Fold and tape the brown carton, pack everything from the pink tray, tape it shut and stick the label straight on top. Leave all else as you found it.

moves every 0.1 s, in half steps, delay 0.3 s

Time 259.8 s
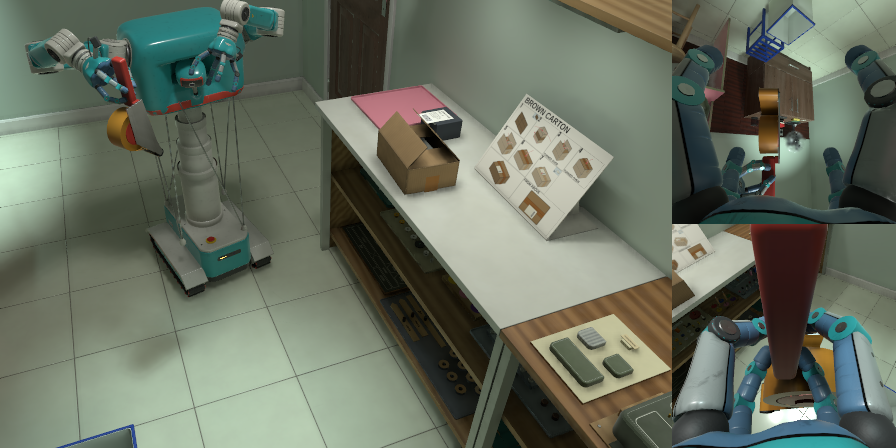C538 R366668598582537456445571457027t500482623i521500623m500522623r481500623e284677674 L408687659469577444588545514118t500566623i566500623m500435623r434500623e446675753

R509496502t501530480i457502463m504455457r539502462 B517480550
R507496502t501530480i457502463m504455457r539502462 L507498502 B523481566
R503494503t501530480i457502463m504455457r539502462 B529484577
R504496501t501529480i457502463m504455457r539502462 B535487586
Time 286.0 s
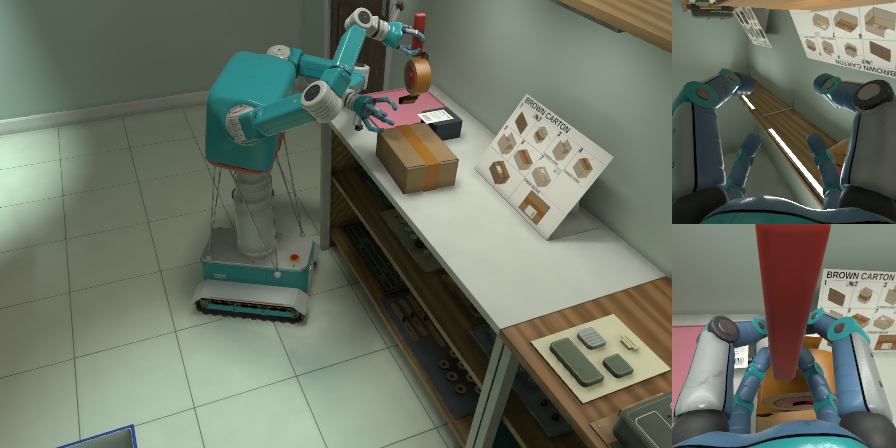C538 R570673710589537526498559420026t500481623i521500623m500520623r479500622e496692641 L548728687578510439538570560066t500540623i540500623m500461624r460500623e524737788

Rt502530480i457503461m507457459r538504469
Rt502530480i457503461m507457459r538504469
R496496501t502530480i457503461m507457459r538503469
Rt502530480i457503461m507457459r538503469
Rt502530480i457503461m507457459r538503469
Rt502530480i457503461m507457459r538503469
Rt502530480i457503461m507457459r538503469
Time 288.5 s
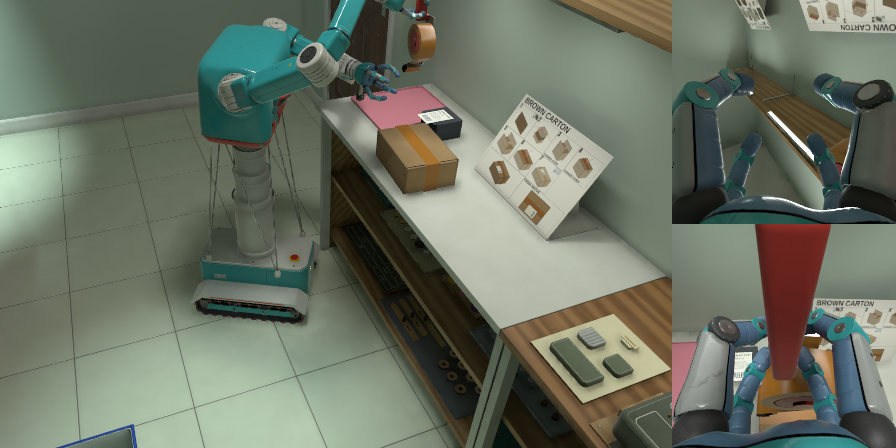C538 R570643710590536526499560420026t500481623i520500623m500520623r479500622e492663644 L548698687579510439538570560066t500540623i540500623m500461624r460500623e512726783

Rt502530480i457503461m507457460r538503469 L500492500500500500500
R494490500500500500500t502530480i457503461m507457460r538503469 L496494501
Rt502530480i457503461m507457460r538503469
R504504484506506505500t502530480i457503461m507457460r538503469 L497500505502502501500
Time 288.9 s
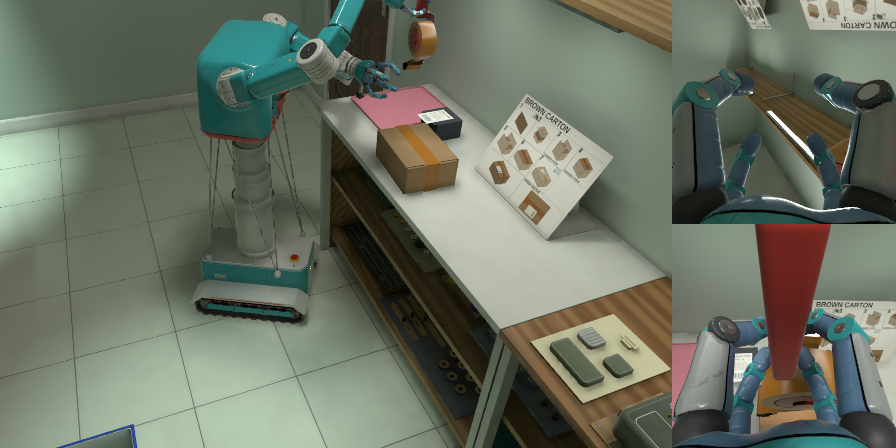C538 R570643710590536526499560420026t500481623i520500623m500520623r479500622e492662644 L548697686578510439538570560066t500540623i540500623m500461624r460500623e511727782

R514520458518512511500t502530480i457503461m507457460r538503469 L496504514504506501500
R525536432530520518500t502530479i457502461m506457460r538503468 L492510523505512503500
R531548415539526524500t502530479i457502461m506457460r538503468 L492514530507516502500
R530554405542530527500t502530479i457502461m506457460r538503468 L491514534507518502500
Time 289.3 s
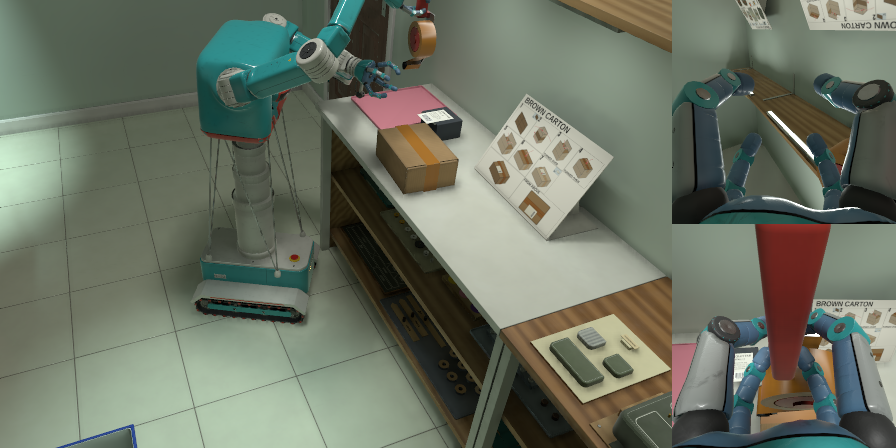C538 R572645706589539524492565424026t500481623i520500623m500520623r479500622e492664642 L547698688577511437539569561066t500540623i540500623m500461624r460500623e512728784

R525556405541530525500t502530479i457502461m506457460r538503468 L491516532507518504500
R519558404543532525500t502530479i457502461m506457460r538503468 L491514532507518504500
R517558403543534525500t502530479i457502461m506457460r538503468 L491514532509516503500
R511558405540534523500t502530479i457502461m506457460r538503468 L491514532509516503500
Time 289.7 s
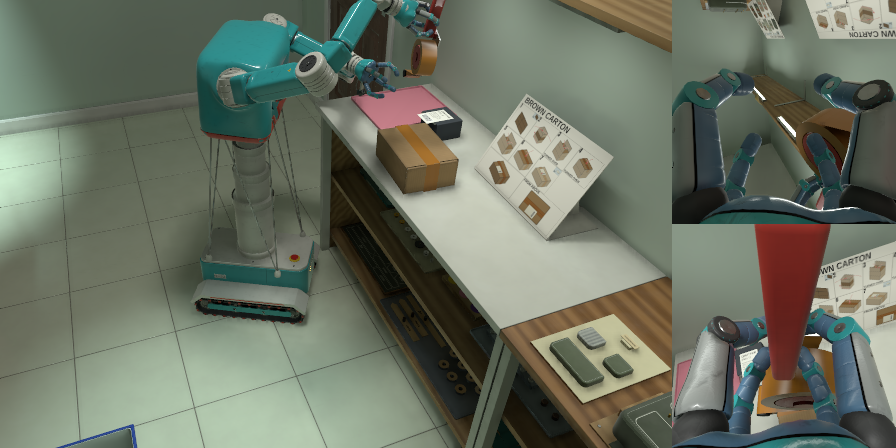C538 R578656689586548520468579447026t500481623i520500623m500520623r479500622e492672633 L546701694570516430544567559066t500540623i540500623m500461624r460500623e514730794

R507560406540534523500t502531479i457502461m506457460r538503468 L493516531507518504500
R501560406540536523500t502531479i457502461m506457460r538503468 L493514533507518504500
R496558405540538521500t502531479i457502461m506457460r538503468 L491514534507518502500
R493558406540540521500t502531479i457502461m506457460r538503468 L491516532507518502500
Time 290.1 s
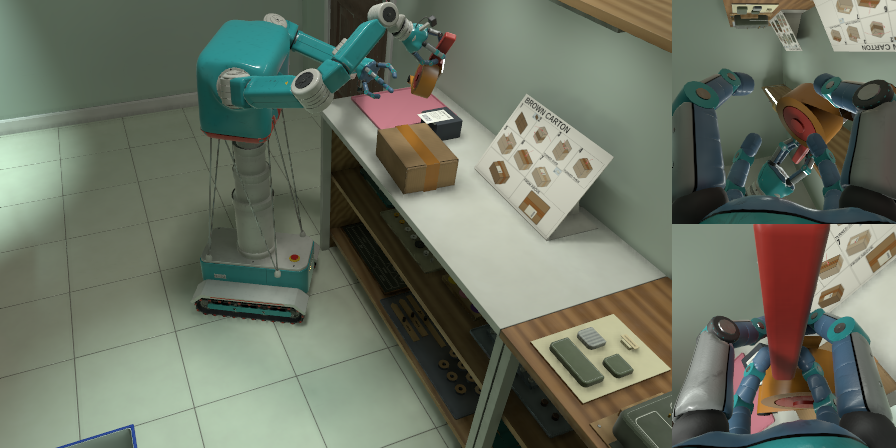C538 R582670667580557515445582485026t500481623i520500623m500520623r479500622e488680624 L545706700560523423550565558066t500540623i540500623m500461624r460500623e515730805

R489560407539540519500t502531479i457502461m506457460r538503468 L493516531507516504500
R483560409539540519500t502531479i457502461m506457460r538503468 L493514533509516503500
R478556406539542519500t502531479i457502461m506457460r538503468 L491514532509518503500
R472556406537542518500t502531479i457502461m506457460r538503468 L491514532507518504500
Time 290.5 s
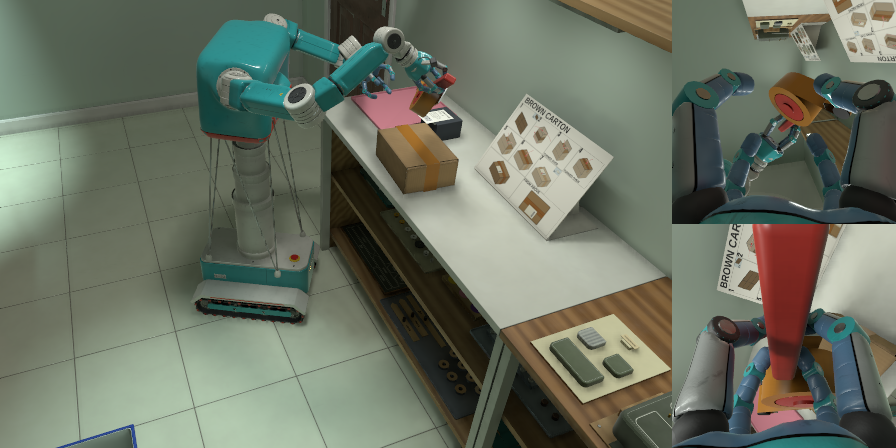C538 R581687644573567511433568531026t500481623i520500623m500520623r479500622e483687616 L543710708547529417556563554066t500540623i540500623m500461624r460500623e516729817

R468556409536542516500t502531479i457502461m506457460r538503468 L493516531507518504500
R465554410536544516500t502531479i457502461m506457460r538503468 L493516531509518502500
R461550412536546516500t502531479i457502461m506457460r538502468 L493516533509516502500
R457548413536546516500t502531479i457502461m506457460r538502468 L491516534507516504500
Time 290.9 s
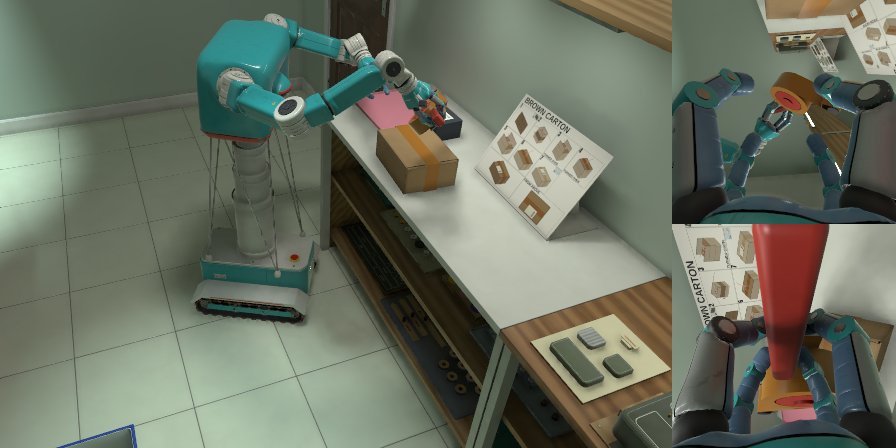C538 R577699626568573508440548564026t500481623i520500623m500521623r479500622e476693609 L542714714536535414561561550066t500540623i540500623m500461624r460500623e515726827

R451546414534548515500t502531479i457502461m506457460r538502468 L491516532507518504500
R447544416531548514500t502531479i457502461m506457460r538502468 L493514531507518504500
R445542416531548514500t502531479i457502461m506457460r538502468 L493514531507518504500
R442538419533550511500t502531479i457502461m506457460r538502468 L493516531509518503500
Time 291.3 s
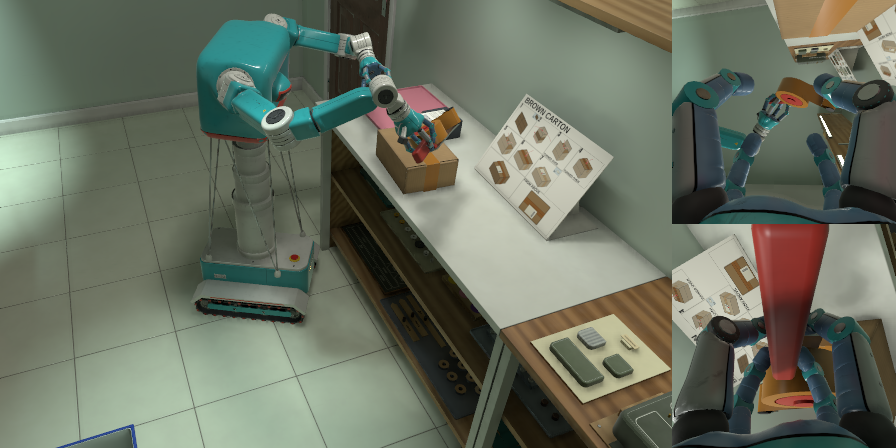C538 R569712606561579506463521590026t500481623i520500623m500521623r479500622e467696603 L540718721524541412566560546066t500540623i540500623m500461624r460500623e513723835

R438534420530550510500t502531479i457502461m506457460r538502468 L493516531509518503500
R435530422528550510500t502531479i457502461m506457460r538502468 L491514532507516502500
R431526425528552508500t502531479i457502461m506457460r538502468 L491516532507516502500
R430524427525552507500t502531479i457502462m506457461r538502468 L493516533509518503500
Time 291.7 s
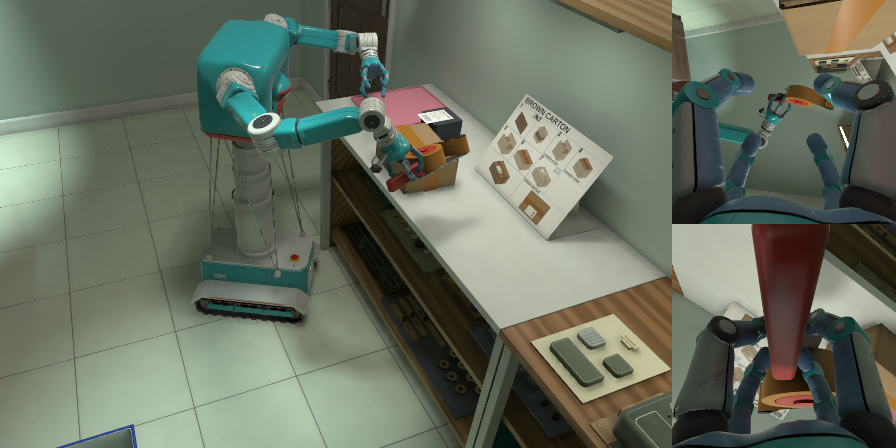C538 R555723585553585502503495600026t500481623i520500623m500521623r479500622e458698598 L539723729509548413570559540066t500540623i540500623m500461624r460500623e512722840

R428520428525552507500t502531479i457502462m506457461r538502468 L493514531509518503500
R427516430525554505500t502531479i457502462m506457461r538502468 L493516531507516504500
R423510433522554504500t502531479i457502462m506457461r538502468 L493518531507516504500
R433504445518546503500t502531479i457502462m506457461r538502468 L492514528507516502500
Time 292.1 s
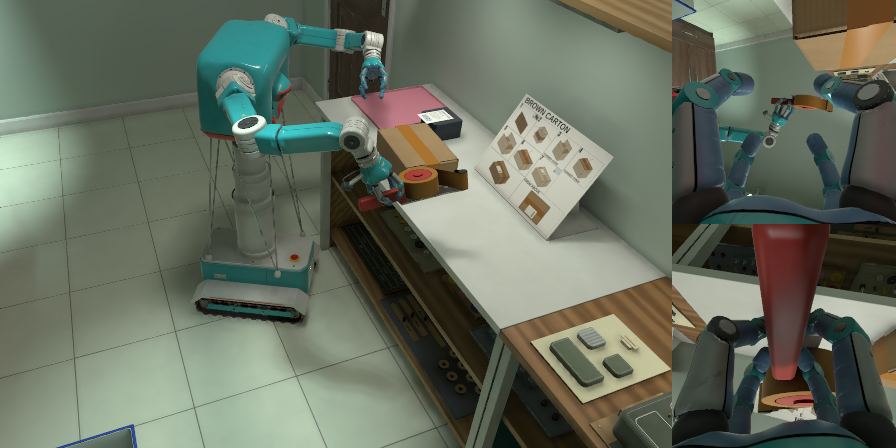C538 R542729571548588499538480590026t500481623i520500623m500521623r479500622e448697595 L537727735499552415574558535066t500540623i540500623m500461624r460500623e510723843

R450500461513534502500t502531479i457502462m506457461r538502468 L494508521504512501500
R472498477509520502500t502531479i457502462m506457461r538502468 L497502511502506501500
Rt502531479i457502462m506457461r538502468 L497500505
R498494499t502531479i457502462m506457461r538502468
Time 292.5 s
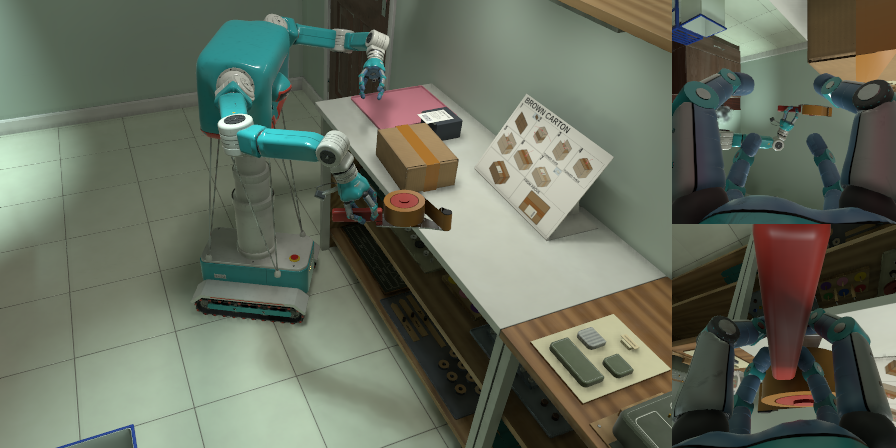C538 R527733557543590495569471567026t500481623i520500623m500521623r479500622e440694594 L536731741488557418576558529066t500540623i540500623m500461624r460500623e509724845

R498494501499500496500t502531479i457502462m506457461r538502468
Rt502531479i457502462m506457461r538502468 L498496501
Rt502531479i457502462m506457461r538502468
Rt502531479i457502462m506457461r538502468
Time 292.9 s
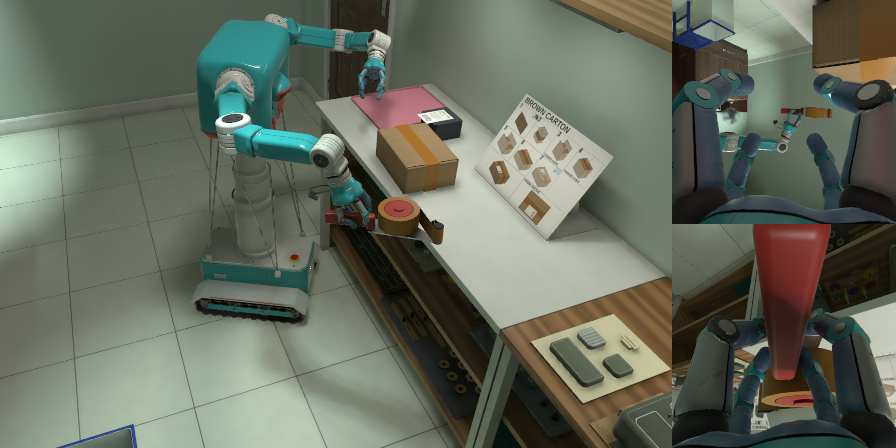C538 R525733555541591495573470561026t500481623i520500623m500521623r479500622e440694594 L535731742486557419576558528066t500540623i540500623m500461624r460500623e509724845

Rt502531479i457502462m506457461r538502468
Rt502531479i457502462m506457461r538502468
R500494500t502531479i457502462m506457461r539502468
Rt502531479i457502462m506457461r539502468
Rt502531479i457502462m506457461r539502468
Rt502531479i457502462m506457461r539502468
Rt502531479i457502462m506457461r539502468
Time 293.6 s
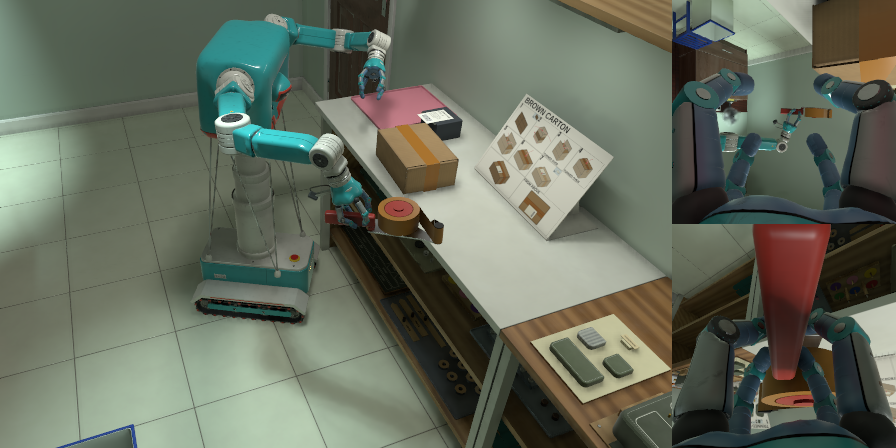C538 R525733555542591495573470561026t500481623i520500623m500521623r479500622e440694594 L536731742486557419576558528066t500540623i540500623m500461624r460500623e509724845

Rt502531479i457502462m506457461r539502468
Rt502531479i457502462m506457461r539502468 B498500494
Rt502531479i457502462m506457461r539502468 B495500484
Rt502531479i457502462m506457461r539502468 B493500471
R491492498t502531479i457502462m506457461r539502468 B490499461
Rt502531479i457502462m506457461r539502468 L498498499 B487498451
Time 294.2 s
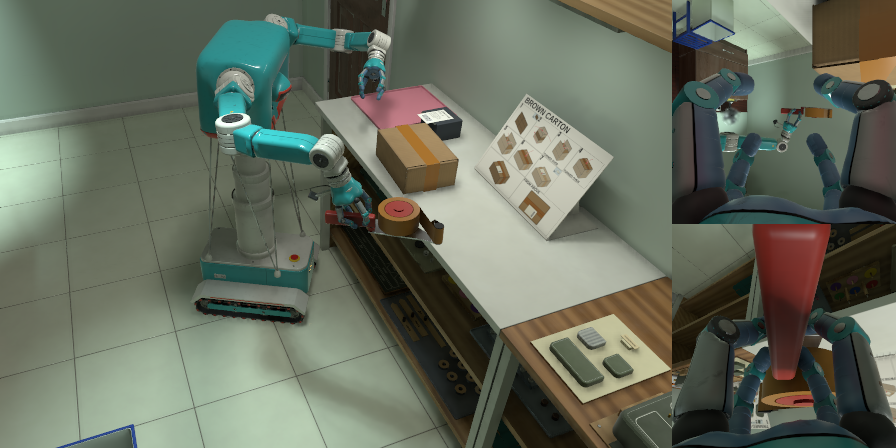C538 R521733554541591494574470560026t500481623i520500623m500521623r479500622e436694594 L535732740484557419577558527066t500540623i540500623m500461624r460500623e510724844

R498494499t502531478i457502461m506457461r539502467 B485497441
R496492499t502531478i457502461m506457461r539502467 L498496499 B483496431
Rt502531478i457502461m506457461r539502467 B482494421
R496494501t502531479i457502462m506457461r539502468 B481493412
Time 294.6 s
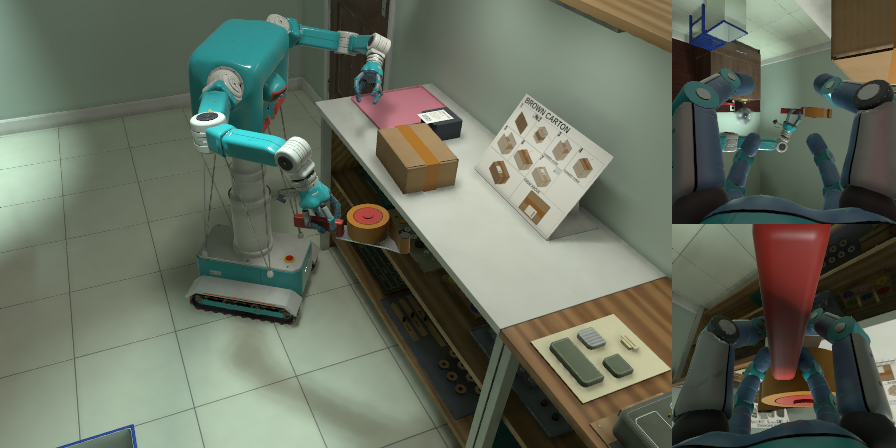C538 R491733545541591489581470551026t500481623i520500623m500521623r479500622e413694596 L528731729475557422579558517066t500540623i540500623m500461624r460500623e517724835

R498496501t502531479i457502462m506457461r539502468 L500498500 B479491403
R496494499t502531478i457502461m506457461r539502467 B479490396
R496492499499500496500t502531478i457502461m506457461r539502467 B480488395
R500494500t502531478i457502461m506457461r539502467 L500498500 B481486397
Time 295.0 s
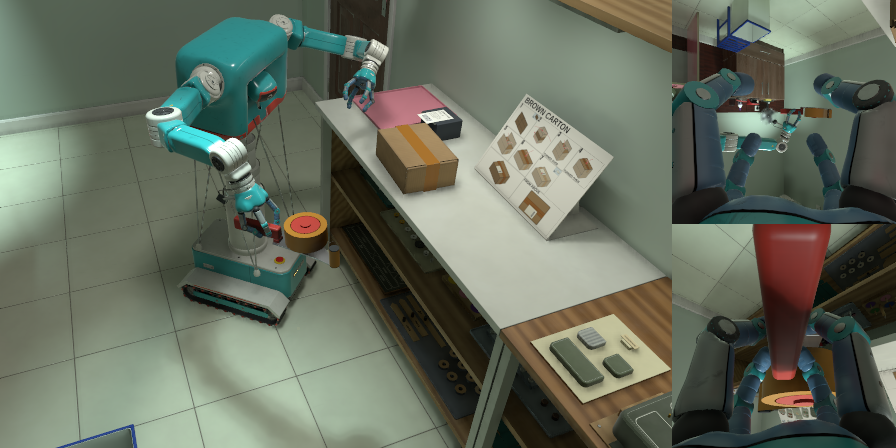C538 R453733540538591482588470538026t500481623i520500623m500521623r479500622e379694604 L519731716463557427581558504066t500540623i540500623m500461624r460500623e525724820

Rt502531478i457502461m506457461r539502467 L500498500500502500500 B482483400
Rt502531478i457502461m506457461r539502467 B482482405
Rt502531478i457502461m506457461r539502467 B484479413
Rt502531478i457501461m506457461r539502467 B486477421
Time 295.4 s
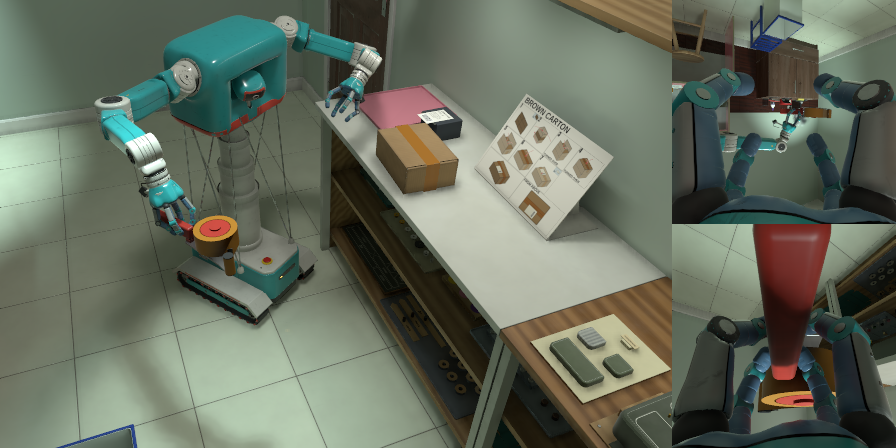C538 R394733543533590473594470515026t500481623i520500623m500521623r479500622e342693620 L501731696446557439580558484066t500540623i540500623m500461624r460500623e532724798

Rt502531478i457501461m506457461r539502467 B488475430
R502494499t502531478i457501461m506457461r539502467 L501498502 B490474443
Rt502531478i457501461m506457461r539502467 L501498502500498500500 B492472460
R506496500t502531478i457501461m506457461r539502467 L502498501
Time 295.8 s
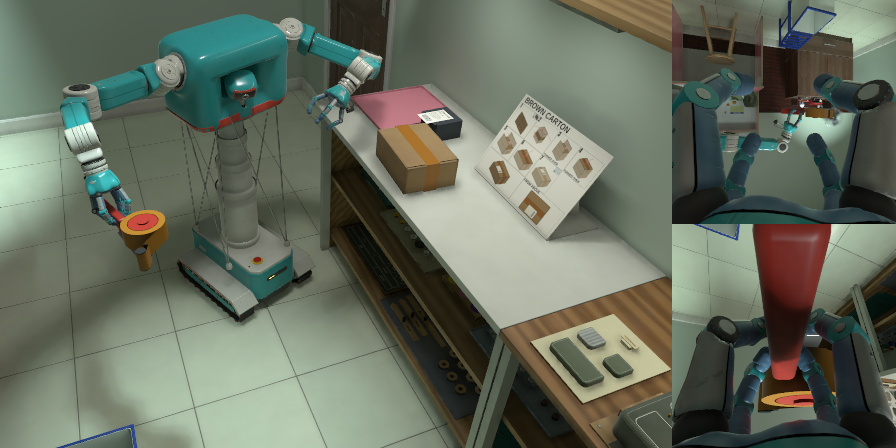C538 R356733552528590468595470499026t500481623i520500623m500521623r479500622e318693637 L487731685436557449576558470066t500540623i540500623m500461624r460500623e535724780

Rt502531478i457501461m506457461r539502467 L503498503 B501469489
R500494500t502531478i457501461m506457461r539502467 B509468500
R503496497t502531478i457501461m506457461r539502467 B519468517
Rt502531478i457501461m506457461r539502467 B528468522
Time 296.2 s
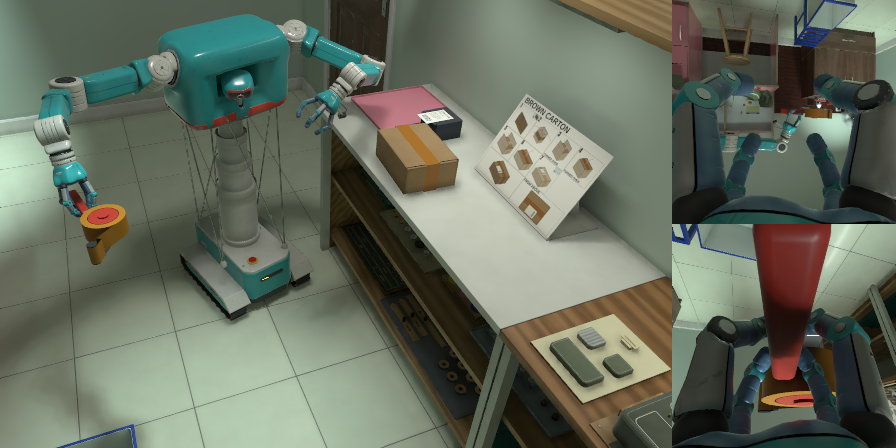C538 R337733558525590465595470489026t500481623i520500623m500521623r479500622e308694646 L481731678432557455573558464066t500540623i540500623m500461624r460500623e538724768

R506494498t502531479i457501462m506457461r539502467 L504498501 B536469522
Rt502531478i457501461m506457461r539502467 B543470523
Rt502531478i457501461m506457461r539501467 B550471523
Rt502531478i457501461m506457461r539501467 B557472523
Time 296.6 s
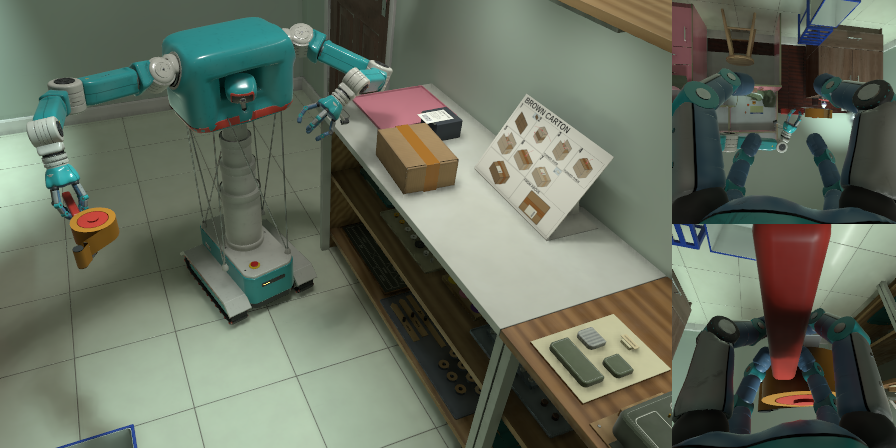C538 R344733547525590465595470488026t500481623i520500623m500521623r479500622e315694636 L489731667431557455572558463066t500540623i540500623m500461624r460500623e546724756

Rt502531478i457501461m506457461r539501466 B561473524
Rt502531478i457501461m506457461r539501466 B563475524
Rt502531478i457501461m506457461r539501466 B564476524
Rt502531478i457501461m506457461r539501466 B565477524
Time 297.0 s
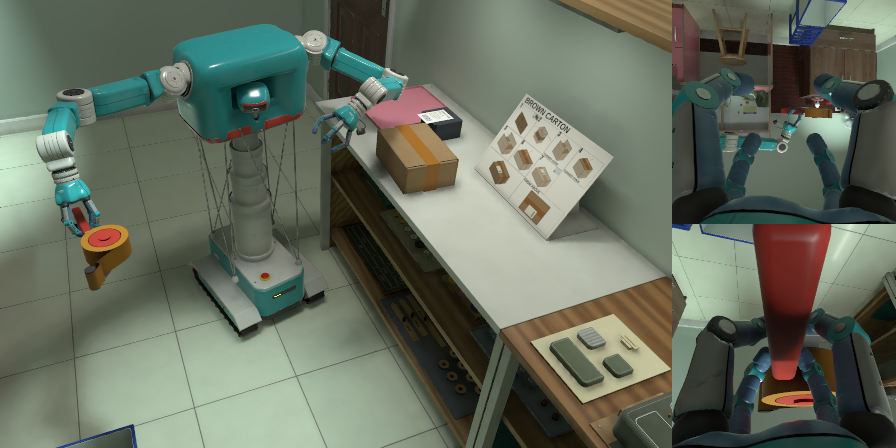C538 R357733529524591465595470488026t500481623i520500623m500521623r479500622e331694616 L502731649431557456572558463066t500540623i540500623m500461624r460500623e562724735

Rt502531478i457501461m506457461r539501466 B563478525
Rt502531478i457501461m506457461r539501466 B560479525
Rt502531478i457501461m506457461r539501466 L497496505 B556481525
Rt502531478i457501461m506457461r539501466 B549481525
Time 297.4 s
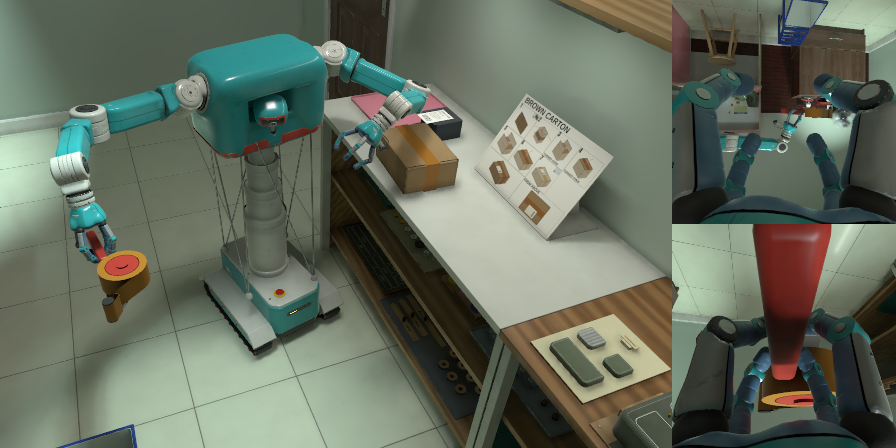C538 R377733503524591465595470488026t500481623i520500623m500521623r479500622e348694592 L522731622431557456572558463066t500540623i540500623m500461624r460500623e579724712

Rt502531478i457501461m506457461r539501466 B542482525
Rt502531478i457501461m506457461r539501466 B534483525
Rt502531478i457501461m506457461r539501466 B525483525
Rt502531478i457501461m506457461r539501466 B515483525
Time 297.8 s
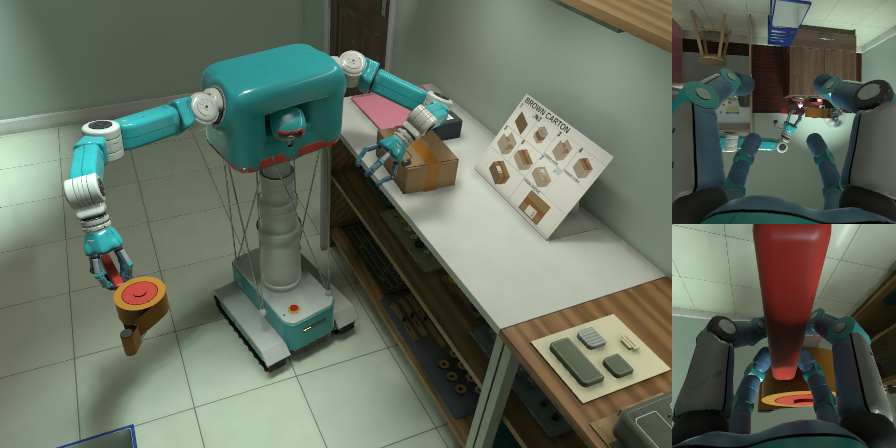C538 R390733487524591465595470488026t500481623i520500623m500521623r479500622e362694574 L534731606431557456572558463066t500540623i540500623m500461624r460500623e593724694

Rt502531478i457501461m506457461r539501466 B506483526
Rt502531478i457501461m506457461r539501466 B499484528
Rt502531478i457501461m506457461r539501466 B496485522
Rt502531478i457501461m506457461r539501466 B496486518
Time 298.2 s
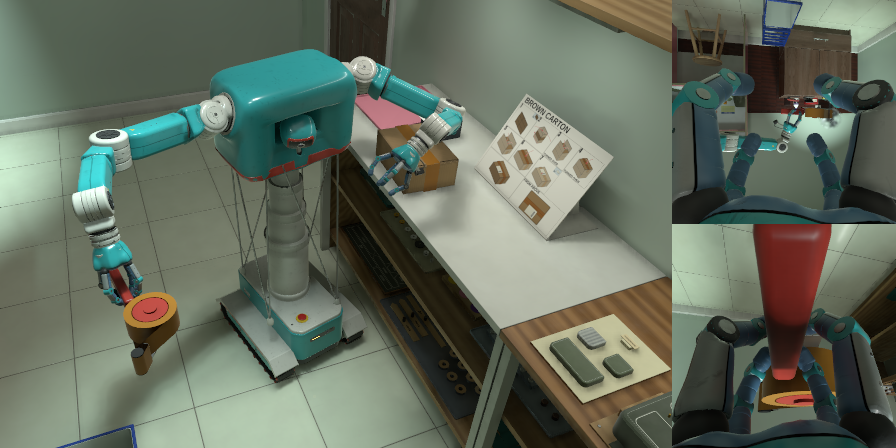C538 R400733476525591466595470490026t500481623i520500623m500521623r479500622e369694565 L542731599432557454573558465066t500540623i540500623m500461624r460500623e597724690

Rt502531478i457501461m506457461r539501466 B496487524
Rt502531478i457501461m506457461r539501466 B496488531
Rt502531478i457501461m506457461r539501466 B496489537
R502496499t502531478i457501461m506457461r539501466 L501498502 B496490544
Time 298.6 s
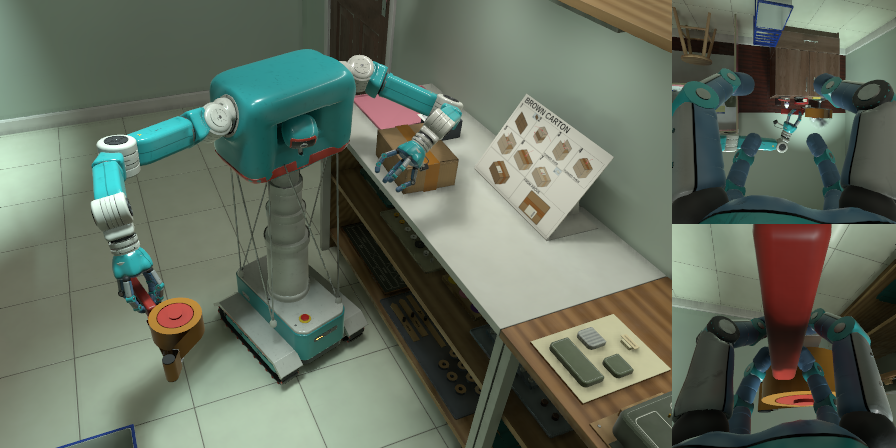C538 R412733473527591467595470496026t500481623i520500623m500521623r479500622e377694558 L546731604435557450575558469066t500540623i540500623m500461624r460500623e595724700

Rt502531478i457501461m506457461r539501466 B497492550
Rt502531478i457501461m506457461r539501466 B497494556
R501492502498498499500t502531478i457501461m506457461r539501466 L501498502 B497495563
Rt502531478i457501461m506457461r539501466 B498498567
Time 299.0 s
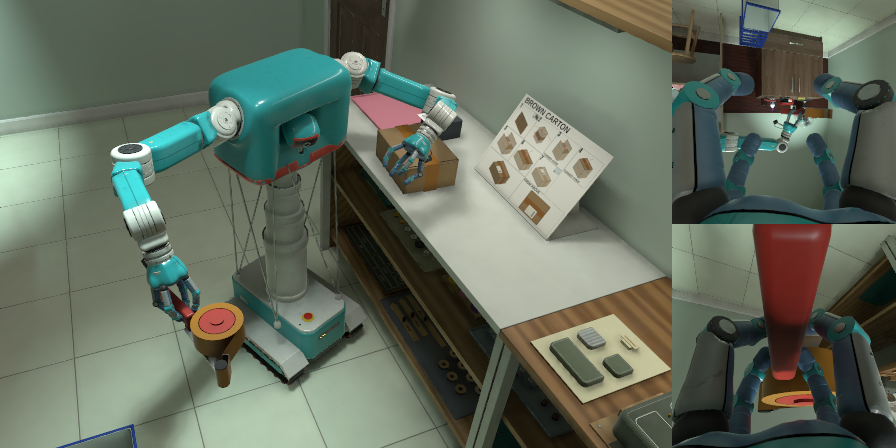C538 R441733467532590472595470510026t500481623i520500623m500521623r479500622e392694547 L554731616443557441579558480066t500540623i540500623m500461624r460500623e590724716

Rt502531478i457501461m506457461r539501466 B499500570
R502496499t502531478i457501461m506457461r539501466 L501498502 B499502575
Rt502531478i457501461m506457461r539501466 B500505578
R501494502t502531478i457501461m506457461r539501466 B501507580
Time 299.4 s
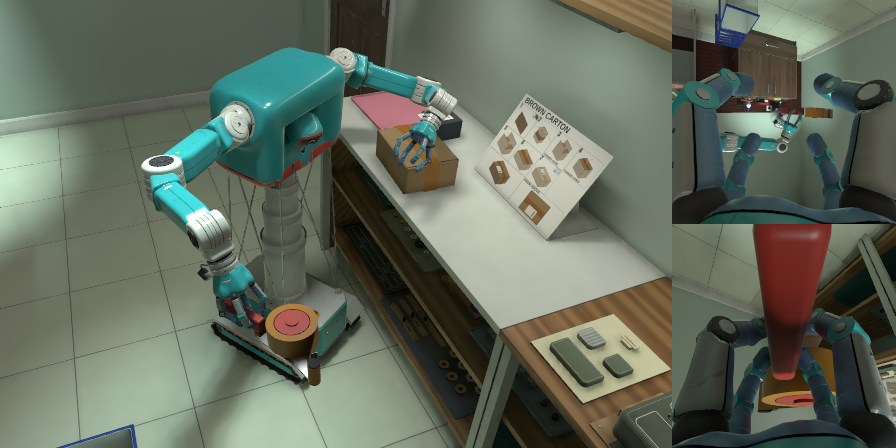C538 R476733466536591477592470527026t500481623i520500623m500521623r479500622e418694534 L562731632454557432581558494066t500540623i540500623m500461624r460500623e579724740

Rt502531478i457501461m506457461r539501466 B501510581
Rt502531478i457501461m506457461r539501466 B501513582
Rt502531478i457501461m506457461r539501466 B502516579
Rt502531478i457501461m506457461r539501466 L501498502 B501519575
